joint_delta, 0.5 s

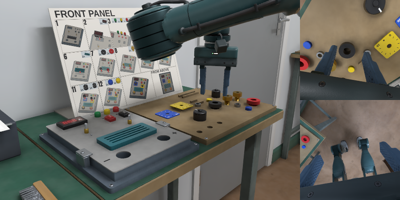R joints 113 26 -91 99 -68 95 -105, 412 -63 270, 0 0 -100, 0 -100 0, 110. L joints 46 62 -51 116 73 -98 19, 392 295 54, -1 0 -100, 46 89 0, 50. Torso joints 366. Base. Camera -338 581 269, 94 -14 -30, -15 -99 -1

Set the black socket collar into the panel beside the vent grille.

L495476488483475509514500 B500500500
